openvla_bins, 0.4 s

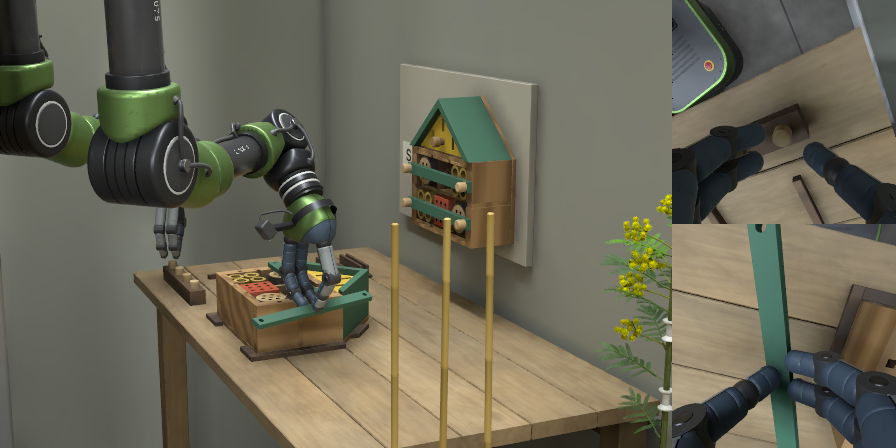R -34 109 1595, 4 98 18, -65 -11 75, 3, tips 0 -11 144, 12 9 144, -12 9 144. L -302 44 2067, 0 99 13, 13 -13 98, 27, tips 0 23 145, 12 -22 147, -12 -22 147. Base. Camera 555, -1 -98 -22

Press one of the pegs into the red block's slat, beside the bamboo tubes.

112 108 152 129 74 117 0 128 128 128 128 128 128 128 128 128 128 128 128 128 128 128 55 128 128 128 128 128 128 128 128 128 128 128 128
